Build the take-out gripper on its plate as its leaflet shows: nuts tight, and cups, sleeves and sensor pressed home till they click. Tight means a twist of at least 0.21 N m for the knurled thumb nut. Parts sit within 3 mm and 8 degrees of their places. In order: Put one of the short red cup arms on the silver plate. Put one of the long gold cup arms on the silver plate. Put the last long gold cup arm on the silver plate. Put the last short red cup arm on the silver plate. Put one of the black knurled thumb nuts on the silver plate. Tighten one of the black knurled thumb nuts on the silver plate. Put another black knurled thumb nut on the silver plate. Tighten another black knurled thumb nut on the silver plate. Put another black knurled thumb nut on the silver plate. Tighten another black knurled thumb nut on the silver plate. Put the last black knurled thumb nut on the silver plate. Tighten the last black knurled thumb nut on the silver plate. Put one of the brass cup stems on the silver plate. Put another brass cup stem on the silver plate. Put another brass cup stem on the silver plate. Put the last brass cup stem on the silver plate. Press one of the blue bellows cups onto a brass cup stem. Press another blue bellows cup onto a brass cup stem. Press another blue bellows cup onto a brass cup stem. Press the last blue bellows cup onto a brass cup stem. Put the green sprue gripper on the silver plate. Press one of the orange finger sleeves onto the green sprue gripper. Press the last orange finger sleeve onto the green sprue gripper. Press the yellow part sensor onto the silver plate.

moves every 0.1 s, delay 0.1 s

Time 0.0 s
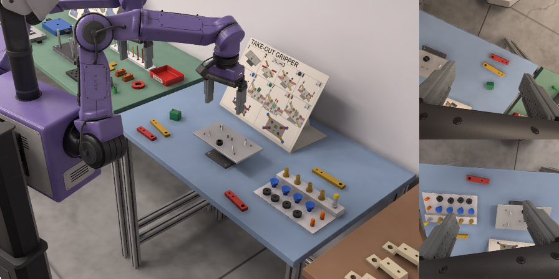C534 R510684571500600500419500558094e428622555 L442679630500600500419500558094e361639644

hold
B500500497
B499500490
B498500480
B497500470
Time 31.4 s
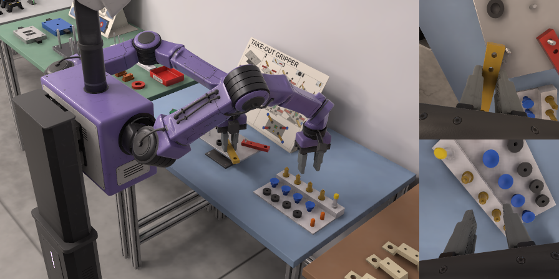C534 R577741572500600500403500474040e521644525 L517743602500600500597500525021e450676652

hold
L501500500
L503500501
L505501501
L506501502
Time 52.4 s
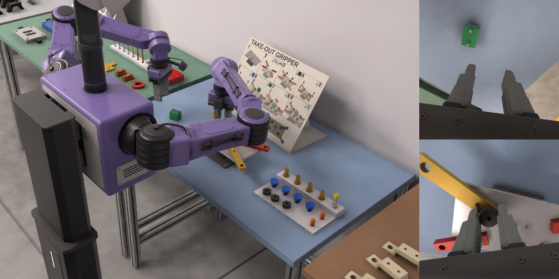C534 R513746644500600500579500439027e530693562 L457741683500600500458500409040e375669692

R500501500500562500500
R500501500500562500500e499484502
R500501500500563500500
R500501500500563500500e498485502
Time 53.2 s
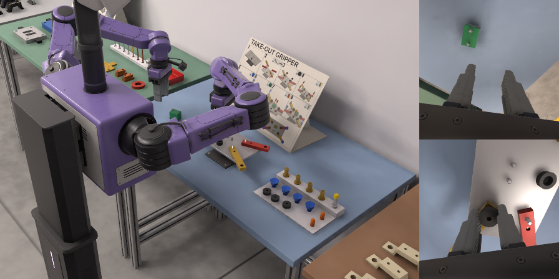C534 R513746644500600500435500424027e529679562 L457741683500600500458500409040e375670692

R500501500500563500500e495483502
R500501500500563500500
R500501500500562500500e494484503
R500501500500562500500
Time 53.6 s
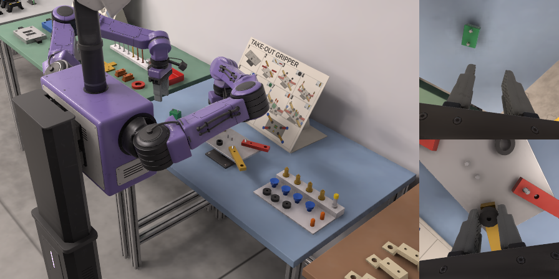C534 R513746644500600500400500495027e527672563 L457741683500600500458500409040e375670692

R500501500500562500500
R500501500500562500500e490481504
R500501500500563500500
R500501500500563500500e489482504
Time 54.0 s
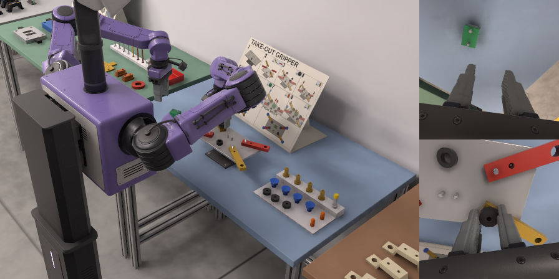C534 R513746644500600500427500569027e523664565 L457741683500600500458500409040e375670692

R500501500500562500500
R500501500500562500500e486482506
R500501500500562500500
R500501500500563500500e483483507
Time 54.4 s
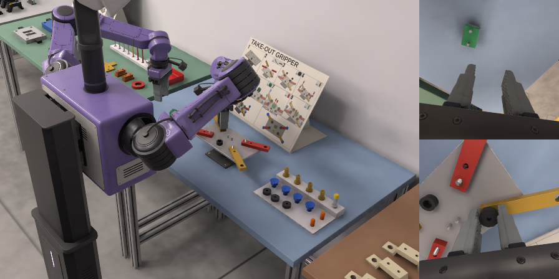C534 R513747644500600500500500600027e518657567 L457741683500600500458500409040e375669692

R500501500500563500500
R499502500500562500500e471478512
R499502500500558500500e459473516
R500501500500540500500
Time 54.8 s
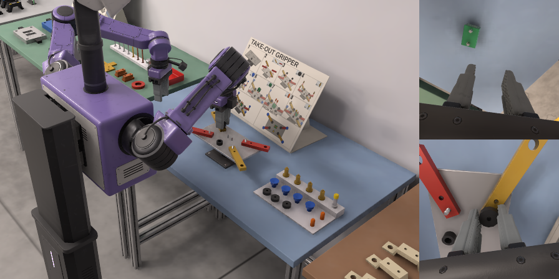C534 R513747644500600500572500569027e507649572 L457741683500600500458500409040e375670692

R500501500500519499500
hold
hold
hold
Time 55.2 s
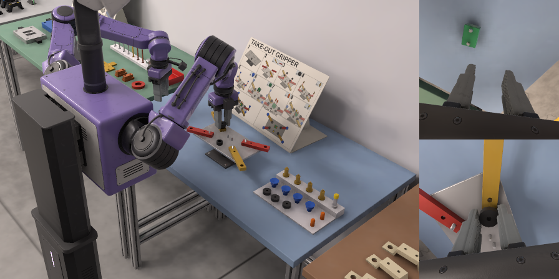C534 R513747644500600500588500548027e503647573 L457741683500600500458500409040e375670692

R500500500500500500500
hold
hold
hold
R500501500500488500510e498500502
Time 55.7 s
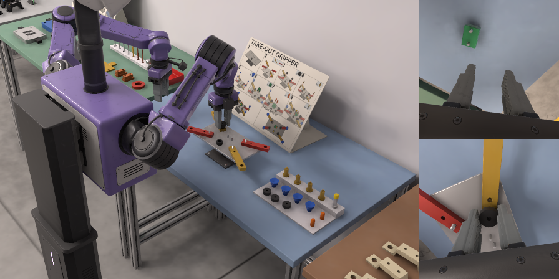C534 R513747644500600500588500547027e503647573 L457741683500600500458500409040e374670692

R500501500500474500507
R500501500500458500500
R500500500500447500500
R500500500500440500500
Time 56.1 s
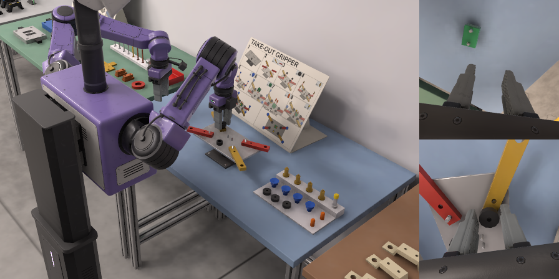C534 R513747644500600500557500582034e506648572 L457741683501600500458500409040e374670692

R500500500500438500500e523515491
R500500500500438500500
R500500500500438500500e523519491
R500500500500438500500
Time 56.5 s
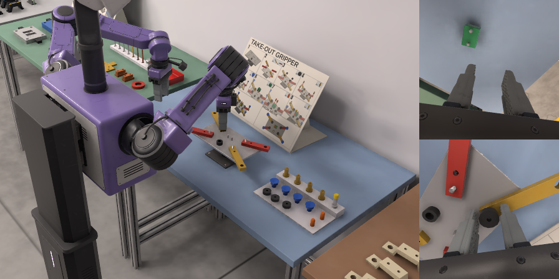C534 R513747644500600500480500598034e514654569 L457741683501600500458500409040e374670692

R500500500500438500500
R500500500500438500500e517519493
R500500500500438500500
R500500499500438500500e516521493
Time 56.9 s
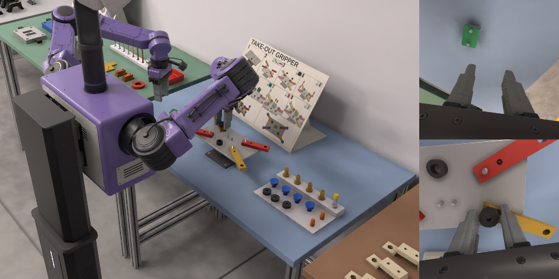C534 R513747644500600500415500553034e521661566 L457741683501600500458500409040e374669692

R500500500500438500500
R500500500500438500500e512521495
R500500500500438500500
R500500500500438500500e510521496
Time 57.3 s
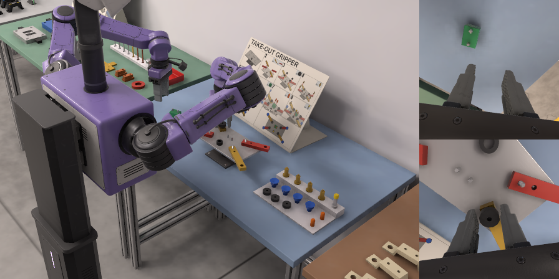C534 R513747644500600500403500476034e525668564 L457741683500600500458500409040e374670692

R500500500500438500500
R500500500500438500500e508521496
R500500500500438500500
R500500500500438500500
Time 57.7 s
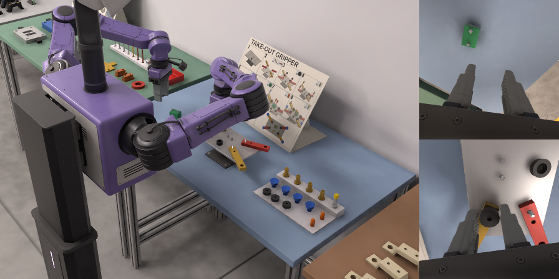C534 R513747644500600500450500413034e528676563 L457741683500600500458500409040e374670692

R500500500500437500500e505519497
R500500499500437500500
R500500499500438500500e504520498
R500500500501438500500
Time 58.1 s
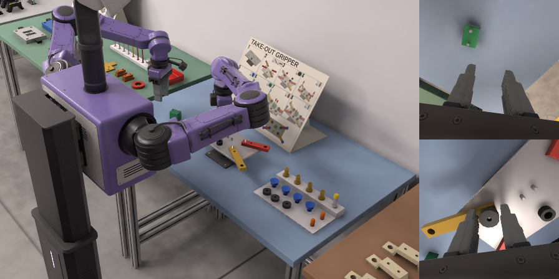C534 R513747644500600499529500404034e530683562 L457741683500600500458500409040e374670692

R500500500501438500500e502518500
R500500500500438500500
R500500500500438500500e501519500
R500500500500438500500
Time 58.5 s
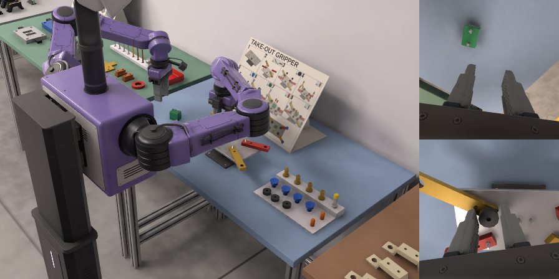C534 R513747644500600500589500455034e530689562 L457741683501600500458500409040e374670692

R500500500500438500500e500520499
R500500500500438500500e499520500
R499500500500437500500e498523500
R500501500500437500500e497524500
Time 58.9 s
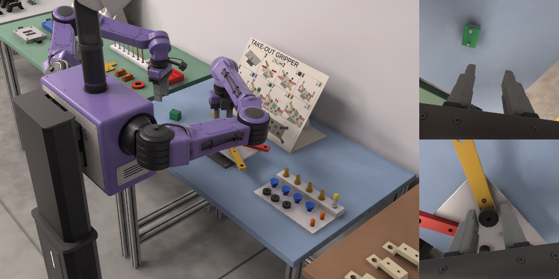C534 R513746644500600500594500533034e530697562 L457741683500600500458500409040e375670692

R500500500500441500500e496525500
R500500500500461500500
R500500500500482500500
hold
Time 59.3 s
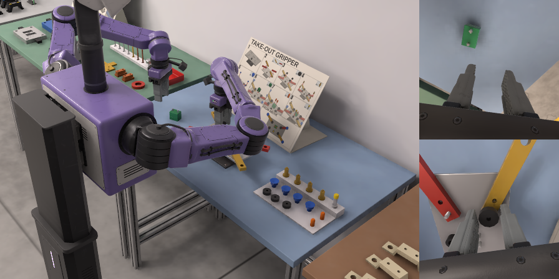C534 R513747644500600500563500578034e529703562 L457741683500600500458500409040e375670692

hold
hold
R500500500500511500466e500500500
R500500500500524500500
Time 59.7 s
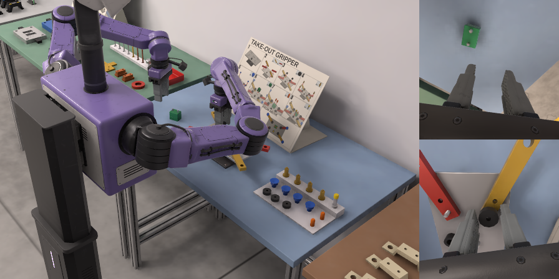C534 R513747644500600500565500576025e529703562 L457741683500600500458500409040e375670692

R500500500500541500500
R500500500500553500500e503487498
R500500500500560500500
R500500500500562500500e502485500
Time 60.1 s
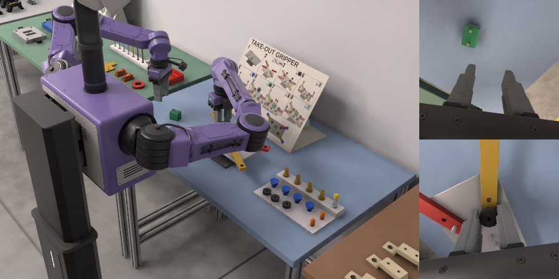C534 R513747644500600500597500524025e530699562 L457741683500600500458500409040e375669692

R500500500500563500500
R500500500500563500500e501484501
R500500500500562500500
R500500500500562500500e500482500
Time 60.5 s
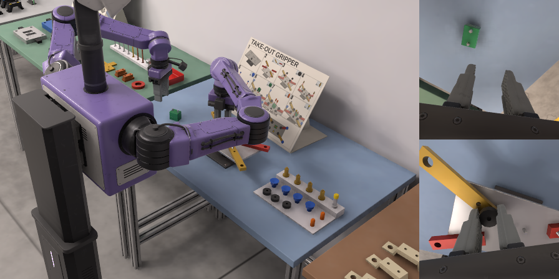C534 R513747644500600500584500446025e530692562 L457741683500600500458500409040e375670692

R500500500500562500500e499482502
R501500500500563500500
R501500500500563500500e499484500
R501500500500562500500
